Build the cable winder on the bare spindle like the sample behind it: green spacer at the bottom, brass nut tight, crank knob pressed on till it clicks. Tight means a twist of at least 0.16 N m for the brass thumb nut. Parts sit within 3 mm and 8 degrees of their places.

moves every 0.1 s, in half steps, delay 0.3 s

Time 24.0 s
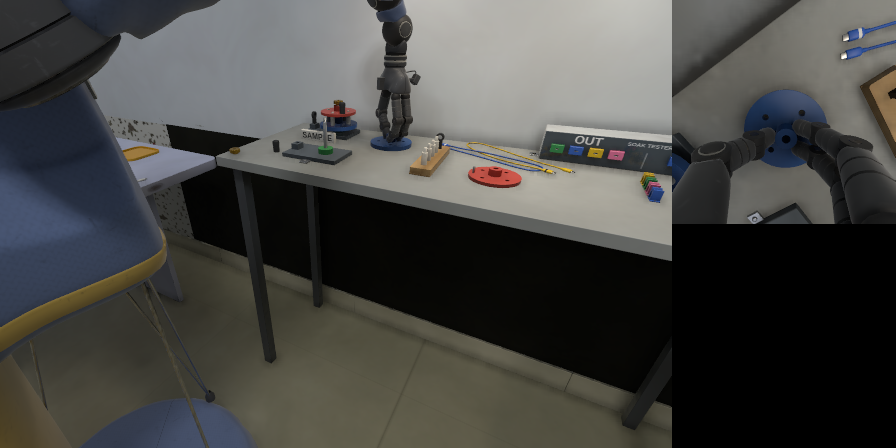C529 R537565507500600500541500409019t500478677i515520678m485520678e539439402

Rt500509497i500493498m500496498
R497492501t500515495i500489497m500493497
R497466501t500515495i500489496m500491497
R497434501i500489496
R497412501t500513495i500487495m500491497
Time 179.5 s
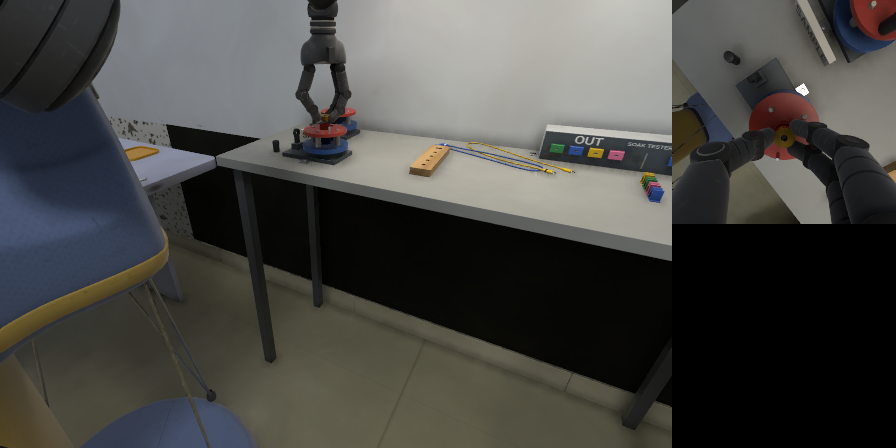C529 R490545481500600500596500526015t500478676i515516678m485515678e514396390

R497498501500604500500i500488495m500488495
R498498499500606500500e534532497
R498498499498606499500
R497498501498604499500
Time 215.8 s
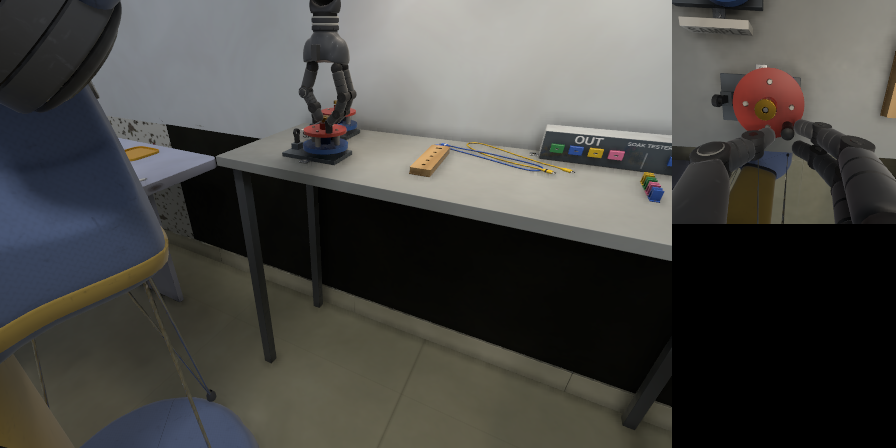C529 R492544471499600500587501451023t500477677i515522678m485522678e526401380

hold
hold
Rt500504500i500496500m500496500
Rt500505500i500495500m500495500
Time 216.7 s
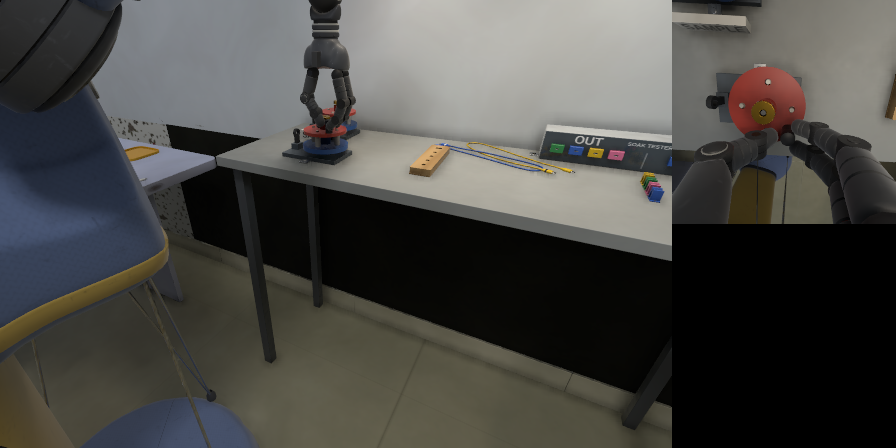C529 R492547471499600500587501451013t500482677i515518678m485517678e527403381

R496494500t500505497i500495498m500496498
R496492500t500510495i500491496m500492496
R497490501t500513494i500489495m500490496
hold
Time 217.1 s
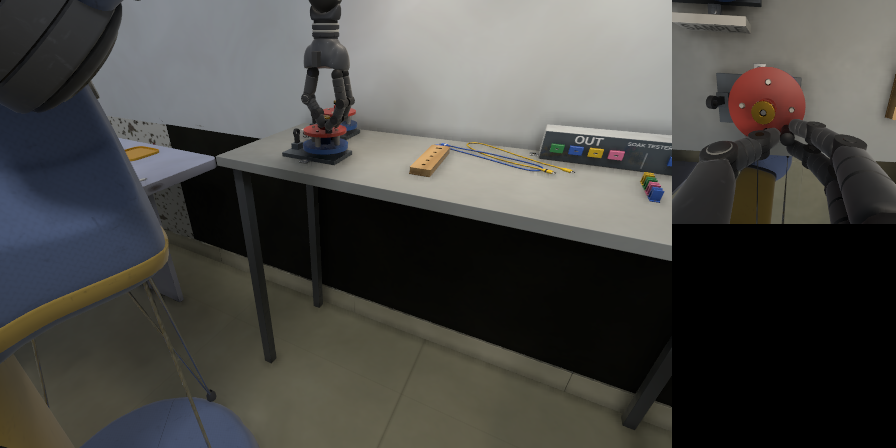C529 R492547471499600500587501450009t500484677i515516679m485515679e527402381

Rt500513495i500489496
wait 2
R498496499
R500498500
R500500500
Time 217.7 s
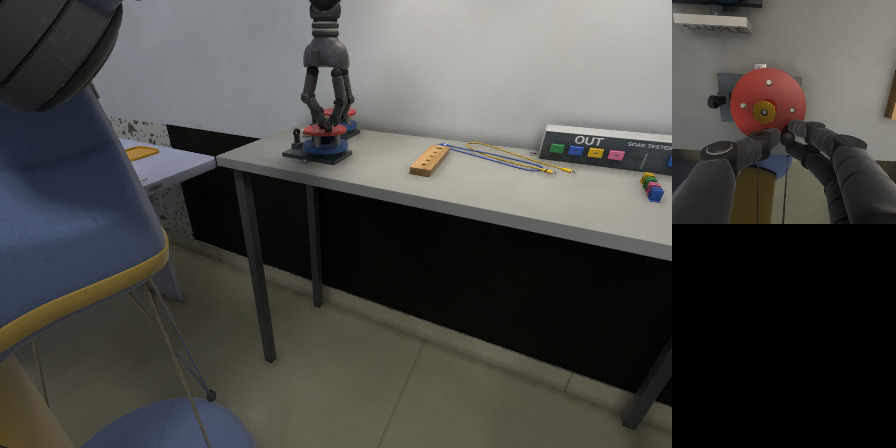C529 R492546471499600500587501450006t500485676i515515678m485513678e527402381

R500502500
R498502499
hold
hold
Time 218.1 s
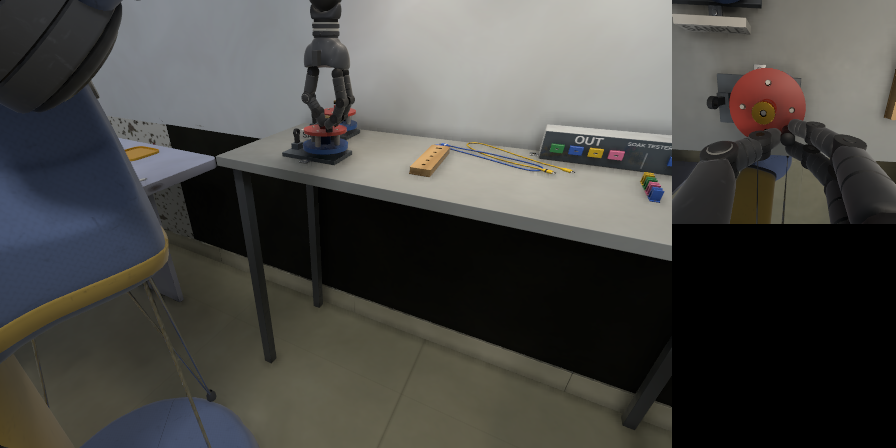C529 R492546471499600500587501450006t500486676i515515678m485513678e527402381

hold
Rt500506497i500494498m500496498
Rt500499500i500499500m500499500
Rt500498500i500502500m500502500
Rt500498500i500503500m500503500
Rt500497500i500504500m500504500
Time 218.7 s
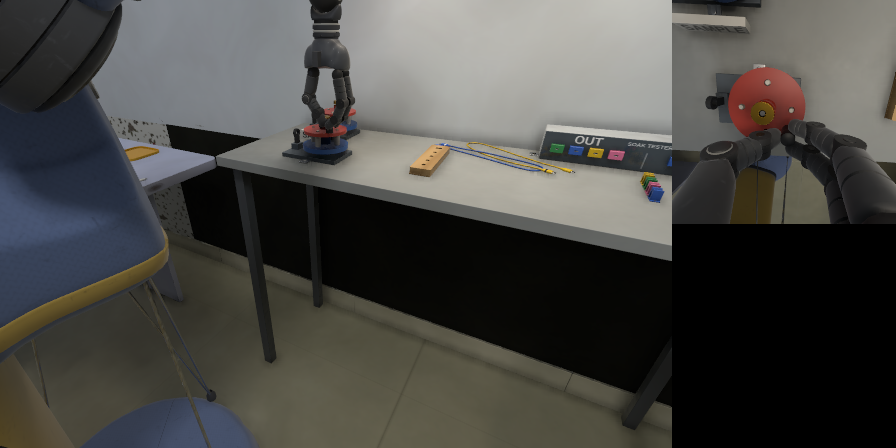C529 R493547471499600500587501451006t500485676i515515678m485513678e527403381

Rt500492500i500508500m500509500
Ri500509500m500510500
Ri500505500m500507500
Ri500501500m500503500
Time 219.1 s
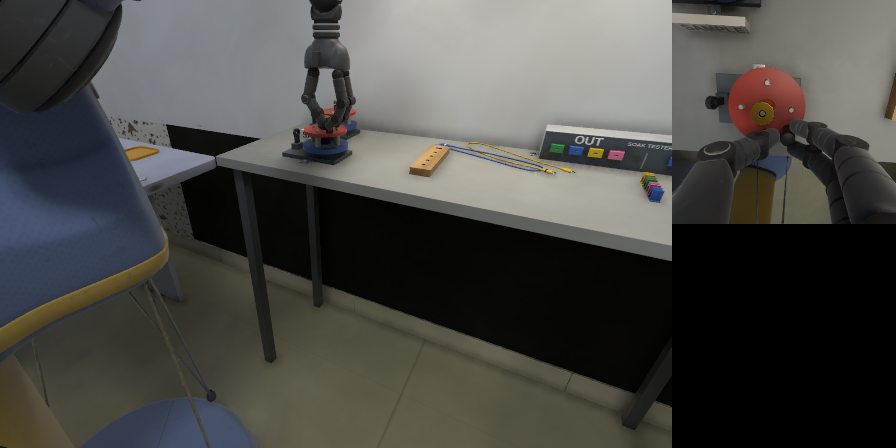C529 R493547471499600500587501451011t500483677i515518678m485516678e527403381

Rt500499500
Rm500499500
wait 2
R497468501t500495500i500505500m500505500e487482490
R497436501501500498500t500488500i500512500m500512500e480466474
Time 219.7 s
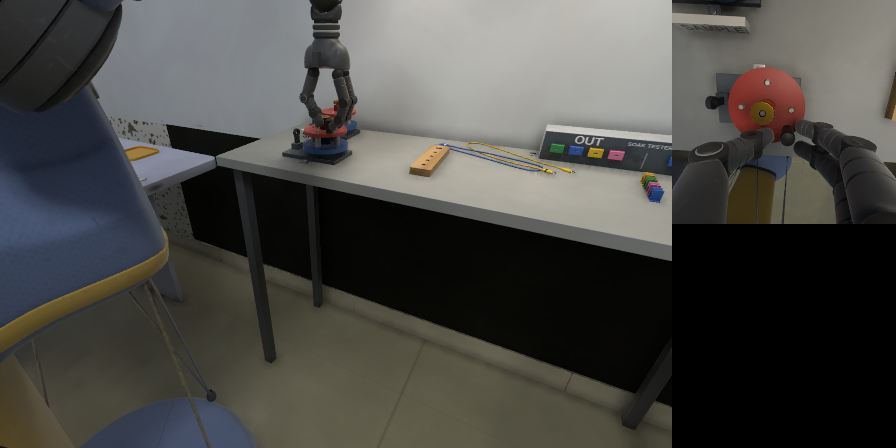C529 R493547471499600500587501450026t500475677i515524678m485524678e527403381

R496422500506500496500e484464461
R495432496510500496500e492470453
R497442497518500493500e500474444
R496448498526500489500e505478437
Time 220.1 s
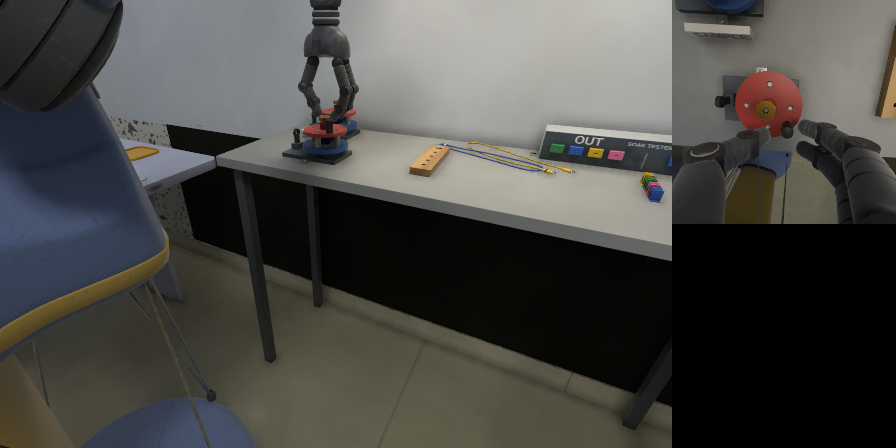C529 R492537471501600502587500450044t500466677i515532678m485532678e524397376

R496454498531502487500e506482433
R495456496532500485500
R493456495534500486500
R493456495534500486500
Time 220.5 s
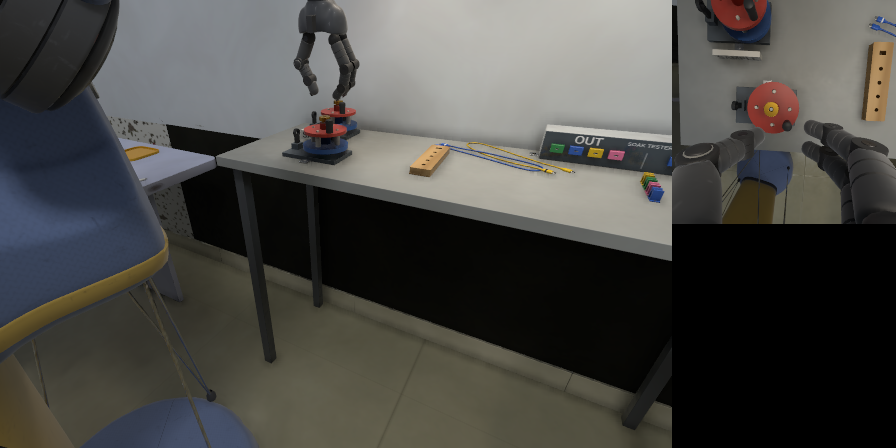C529 R493527471506598516587503451050t500463677i515535678m485535678e524392367

R495458496534500486500
R496458498534500486500e502490449
R494458498534500486500
R494460498531502487500
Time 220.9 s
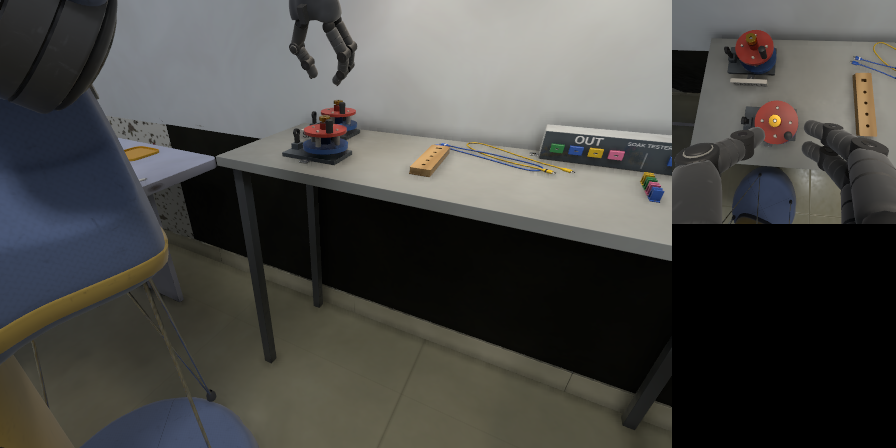C529 R493518470516591539587506452050t500463677i515535678m485535678e524389353

R496474498520500493500
R498490499508500497500
R498500499
hold
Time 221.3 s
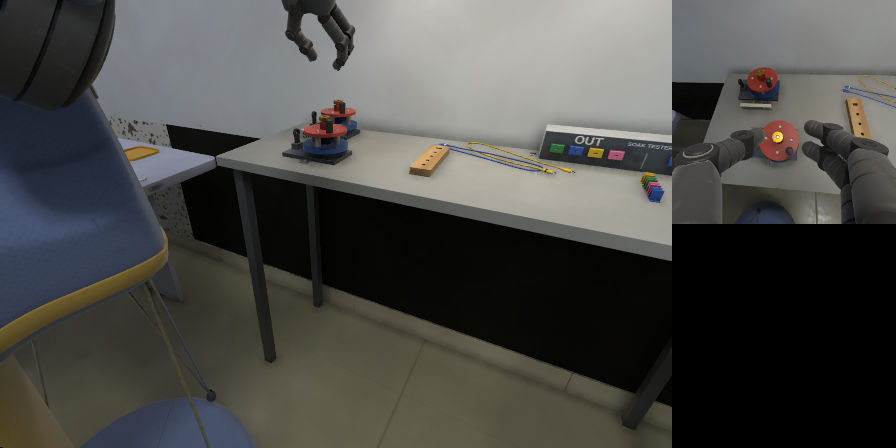C529 R492510470524577559588509453050t500463677i515535678m485535678e523386344

hold
hold
hold
hold
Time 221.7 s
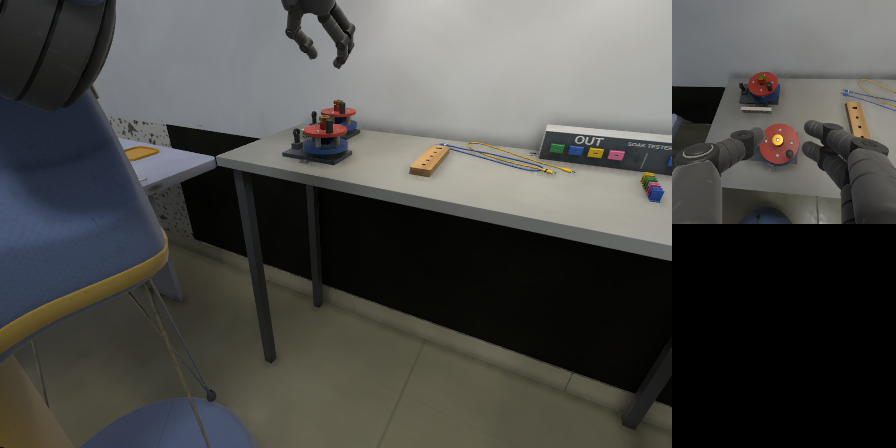C529 R493510470524577560588509453050t500463677i515535678m485535678e524386343

hold
hold
hold
hold
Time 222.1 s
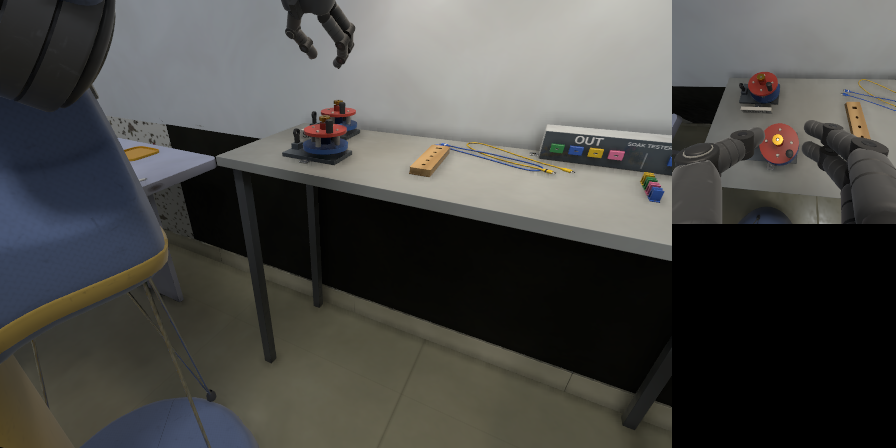C529 R493510470524577560588509453050t500463677i515535678m485535678e524386343

hold
hold
hold
hold
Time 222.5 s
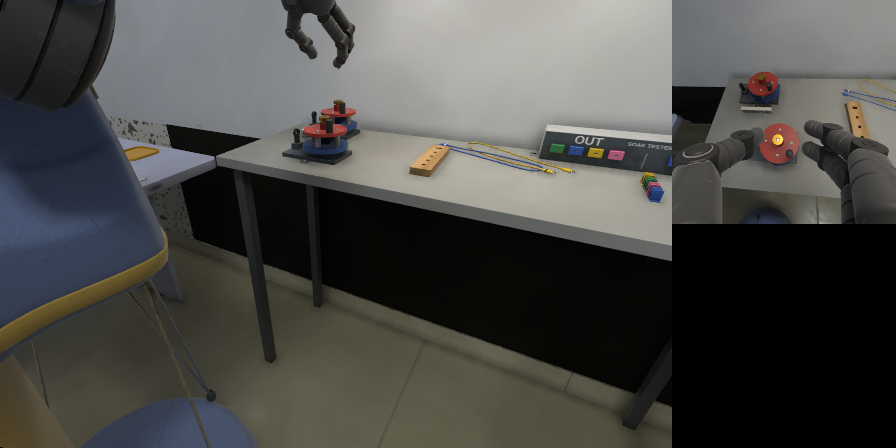C529 R493510470524577560588509453050t500463677i515535678m485535678e524386343

done
